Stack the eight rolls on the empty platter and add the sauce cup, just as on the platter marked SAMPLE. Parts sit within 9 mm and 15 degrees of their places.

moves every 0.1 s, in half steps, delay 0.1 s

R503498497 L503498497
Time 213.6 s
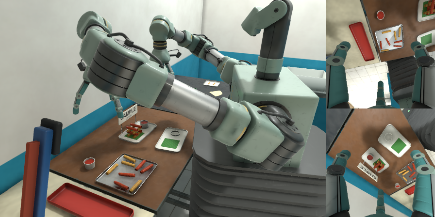C525 R496587513500600500483500401142t500418647i571541647m429541647e547555553 L453578423500600500516500599142t500582647i571459647m429459647e480528359

B499497496
B497489485
R504496501 B494478470
B491467456
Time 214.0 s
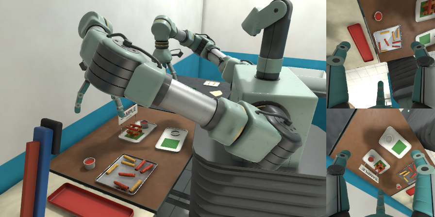C525 R500587517500600501481501402142t500418647i571541647m429541647e551555555 L453579428501600501519499598142t500582647i571459647m429459647e480528362

B488459445
B486453436
B484448429
R501496494 B483447427
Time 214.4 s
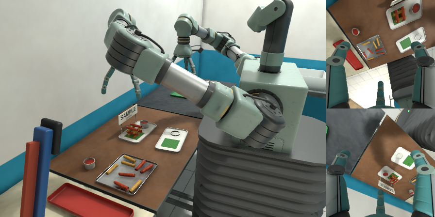C525 R529587548500600500464500407142t500418647i571541647m429541647e582555574 L468578469500600500536500593142t500582647i571459647m429459647e482528394

B483448429
B484452433
B487457440
B489464450
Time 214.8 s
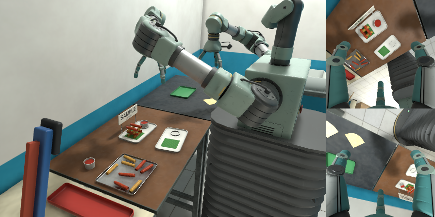C525 R570587576500600500445499416142t500418647i571541647m429541647e627555590 L494578511500600499555501584142t500582647i571459647m429459647e491528436

B492473463
B496484478
hold
hold
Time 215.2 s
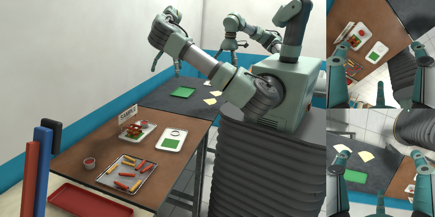C525 R590587586499600500438499422142t500418647i571541647m429541647e652555595 L508578528500600499562501578142t500582647i571459647m429459647e500528457

hold
hold
hold
hold
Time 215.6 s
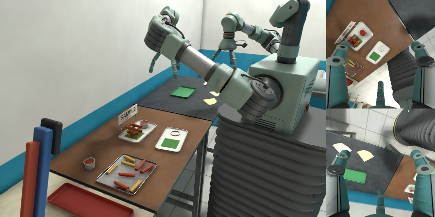C525 R588587584500600500438500422142t500418647i571541647m429541647e652555595 L506579527500600500562500578142t500582647i571459647m429459647e500528457

hold
hold
hold
hold
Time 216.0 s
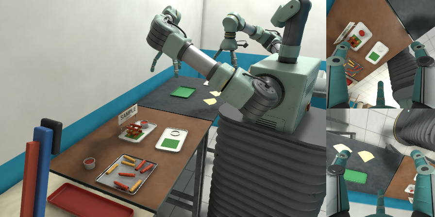C525 R589587585500600500438500422142t500418647i571541647m429541647e653555595 L507578528500600500562500578142t500582647i571459647m429459647e500528458

hold
L498504489t500498500i498501500m502501500
L493512478500498500500t500490500i491505500m509505500
L475526449502496500500t500488500i490506500m510506500
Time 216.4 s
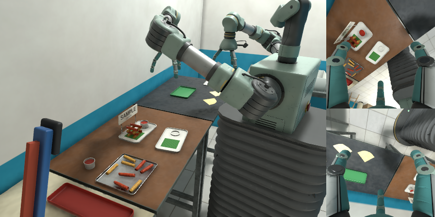C525 R589587585500600500438500422142t500418647i571541647m429541647e653555595 L507579527500600500562500578142t500580647i570460647m430460647e500528457

L460538420502492500500t500489500i490506500m510506500
L444554392500490500500t500493500i491505500m509505500
L436566375500490500500t500494500i490506500m510506500
L433578368500488500500t500495500i490506500m510506500
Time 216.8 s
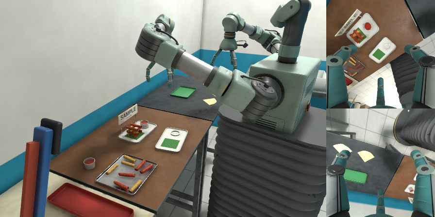C525 R589587585500600500438500422142t500418647i571541647m429541647e652555595 L498587512500600500558500581116t500567647i557467647m443467647e492533444

L433588368500488500500t500494500i490505500m510505500
L435596369498488500500t500493500i490506500m510506500
L434600367498488500500t500492500i490506500m510506500
L434602367500488500500t500492500i490506500m510506500
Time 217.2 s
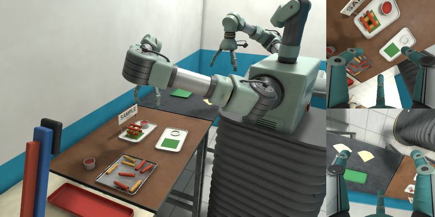C525 R589587585500600500438500422142t500418647i571541647m429541647e653555595 L485605487500600500552500586092t500559647i544474647m456474647e485544419

L433602368500488500500t500491500i490506500m510506500
L433598368500488500500t500491500i489506500m511506500
L435592371500490502500t500491500i489506500m511506500
L441584381500490502500t500488500i489506500m511506500
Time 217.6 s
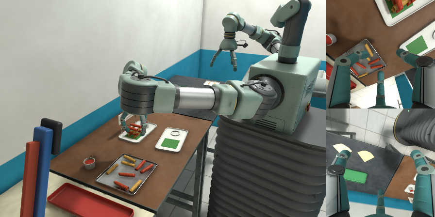C525 R589587585500600500438500422142t500418647i571541647m429541647e653555595 L472624462500600500545499590066t500548647i532481647m468481647e485557395

L450576399500492502500t500488500i489506500m511506500
L465564432500494500500t500487500i495503500m505503500
L483552461498496500500t500487499i495503499m505503499
L494534484i498501499m502501499
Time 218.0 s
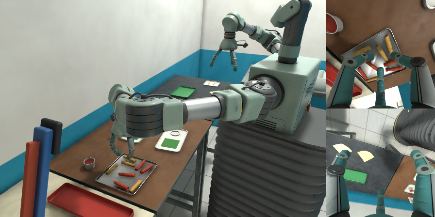C525 R589587585500600500438500422142t500418647i571541647m429541647e653555595 L463639445500600500540499592040t500533647i522487647m478487647e490565381

L499520496t500494498i489507496m511507496
L502508500t500498500i499501500m501501500
Lt500495499i495503498m505503498
Lt500487495i487508493m513508493
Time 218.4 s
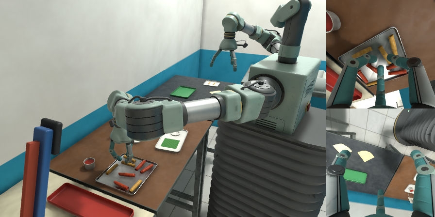C525 R588587585500600500438500422142t500418647i571541647m429541647e652555595 L463643444500600500540500592026t500525646i516491645m484491645e490567381

Lt500501500i501499500m499499500
Lt500496499i496502498m504502498
Lt500505504i510494505m490494505
Lt500502502
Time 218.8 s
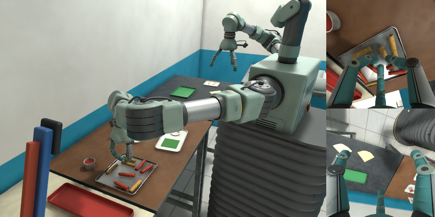C525 R589587585500600500438500422142t500418647i571541647m429541647e652555595 L463643444500600500540500592015t500519644i512493643m488493643e490567381

L502494499
hold
hold
hold
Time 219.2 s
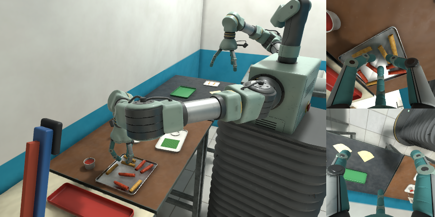C525 R589587585500600500438500422142t500418647i571541647m429541647e652555595 L463643444500600500540500592028t500522646i519489647m481489647e490567381

Li499501500m501501500
L502502500t500499500
L504506501
L504510501
L504510501502500500500
L502512500i500499500m500499500
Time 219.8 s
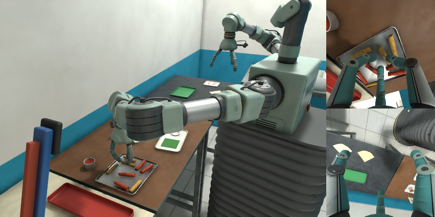C525 R589587585500600500438500422142t500418647i571541647m429541647e652555595 L463644444500600500539500592026t500521646i518490647m482490647e490568381

L502510500
L502510499
L504510501
L504510501
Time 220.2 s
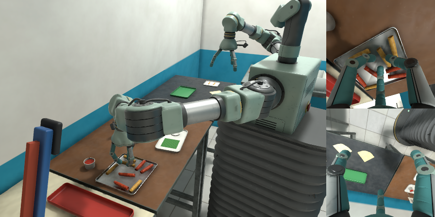C525 R589587585500600500438500422142t500418647i571541647m429541647e652555595 L463647444500600500539500592027t500521646i518489647m482489647e490569381

L504510501
L502510500
L502510500
L502510499
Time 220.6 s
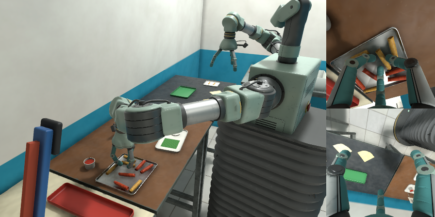C525 R589587585500600500438500422142t500418647i571541647m429541647e652555595 L464649444500600500539500592027t500521646i518489647m482489647e490570381

L502508499
L502498499
Li501500500m499500500
hold
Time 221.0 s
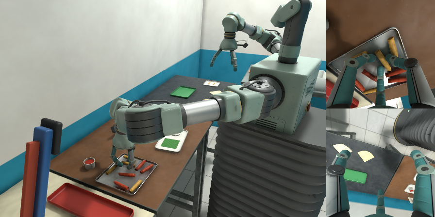C525 R589587585500600500438500422142t500418647i571541647m429541647e652555595 L464650444500600500539500592027t500521646i518489646m482489646e490570382

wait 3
Lt500499500i500501500m500501500
Lt500496500i496502500m503502500
Lt500496500
Lt500496500i496502500m504502500
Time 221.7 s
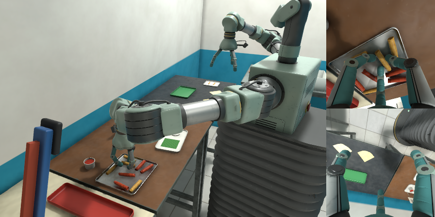C525 R589587585500600500438500422142t500418647i571541647m429541647e652555595 L464650444500600500539500592025t500520646i518490646m482490646e490570382

Lt500495500i496502500m504502500
Lt500501500i496503500m504502500
Lt500501500i496503500m504503500
L500498498t500496498i497502498m503502498
